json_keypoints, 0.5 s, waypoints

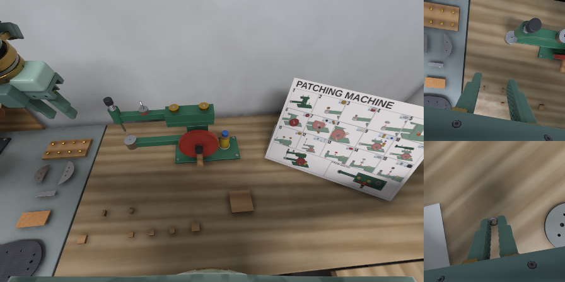R 412 -736 63, 43 -20 -88, -42 -91 1, 12. L 427 336 322, 21 0 -98, 0 -100 0, 37. Base. Head 0 52. Camera 129 0 603, 61 0 -79, 0 -100 0
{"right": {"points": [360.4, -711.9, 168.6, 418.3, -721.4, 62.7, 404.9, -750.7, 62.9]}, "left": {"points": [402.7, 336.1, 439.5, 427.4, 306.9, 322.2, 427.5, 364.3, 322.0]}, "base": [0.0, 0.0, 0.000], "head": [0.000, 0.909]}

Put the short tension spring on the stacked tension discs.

{"right": {"points": [391.5, -757.4, 321.2, 447.0, -772.0, 215.3, 438.8, -790.2, 215.4]}, "left": {"points": [402.9, 336.1, 439.4, 427.6, 307.0, 322.0, 427.8, 364.4, 321.9]}}
